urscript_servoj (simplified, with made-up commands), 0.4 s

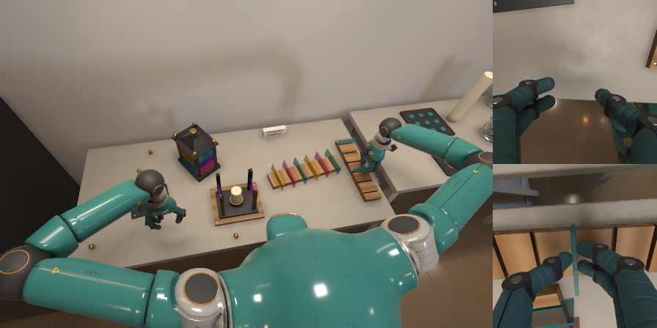R joints 60 91 -71 93 -84 68 21, 410 -493 53, 0 1 -100, -100 9 0, 3, tips 0 -11 145, 12 9 147, -12 10 146. L joints 80 91 -77 129 -87 76 -39, 340 312 123, 0 1 -100, -9 -100 -1, 46, tips 0 32 145, 12 -31 147, -12 -31 147. Torso joints 484. Base. Camera -83 189 953, 57 -19 -80, -27 -96 3
right: servoj([1.0556, 1.5858, -1.2408, 1.6241, -1.4583, 1.1938, 0.3695])
right: rq_move(248)
right: set_thumb([0.000, -0.011, 0.145])
right: set_index([0.012, 0.009, 0.147])
right: set_middle([-0.012, 0.010, 0.146])
left: servoj([1.3882, 1.5876, -1.3492, 2.2470, -1.5227, 1.3258, -0.6894])
left: rq_move(162)
left: set_thumb([0.000, 0.032, 0.145])
left: set_index([0.012, -0.031, 0.147])
left: set_middle([-0.012, -0.031, 0.147])
set_torso([0.484])
set_base([0.000, 0.000, 0.0000])

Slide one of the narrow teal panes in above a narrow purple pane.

right: servoj([1.0677, 1.5994, -1.2313, 1.6336, -1.4498, 1.2143, 0.3611])
right: rq_move(255)
right: set_thumb([0.000, 0.006, 0.137])
right: set_index([0.012, -0.005, 0.140])
right: set_middle([-0.012, -0.003, 0.141])
left: set_thumb([0.000, 0.033, 0.145])
